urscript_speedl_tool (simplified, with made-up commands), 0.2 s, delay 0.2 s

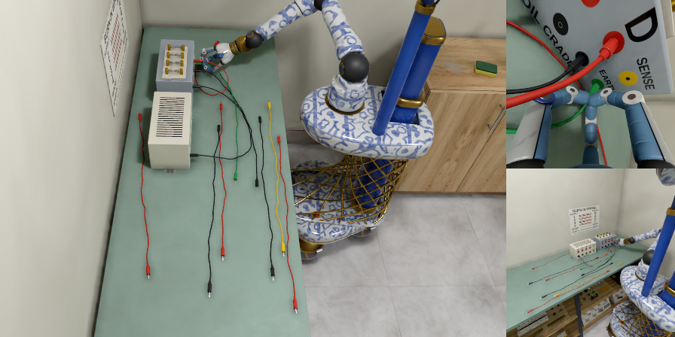R -120 1355 1741, -86 51 -4, -30 -42 86, 1, tips 0 -10 133, 4 3 131, -9 6 133. Base. Camera 1397, 6 76 65, 100 -7 0

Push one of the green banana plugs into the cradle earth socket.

speedl(in_tool([0.002, 0.002, 0.004, 0.00, 0.00, 0.00]), a=5)
rq_move(246)
set_thumb([0.000, 0.000, 0.000])
set_index([0.000, 0.000, 0.000])
set_middle([0.000, 0.000, 0.000])
set_base([0.000, 0.000, 0.00])
